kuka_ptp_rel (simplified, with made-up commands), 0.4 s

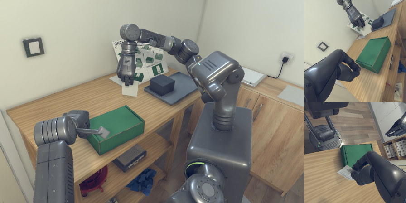R joints 131 37 -96 81 129 -98 -62, 479 -180 1067, 12 -30 -95, -35 88 -32, 0, tips 14 38 123, 21 47 124, 5 47 121, -10 43 56, -22 41 51. L joints 113 67 -79 113 118 -56 -16, 460 165 1042, 14 -28 -95, -43 85 -31, 0, tips 14 -39 124, 23 -47 125, 7 -50 125, -10 -41 61, -22 -40 55. Torso joints 182. Base. Camera 94 545 1531, 29 -78 -56, -91 -40 9

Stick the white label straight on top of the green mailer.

R: PTP_REL {A1 -0.84, A2 -2.06, A3 1.02, A4 -1.13, A5 0.20, A6 -1.10, A7 -3.13}
R: SET_index({index_x -0.5, index_y -2.1, index_z -1.3})
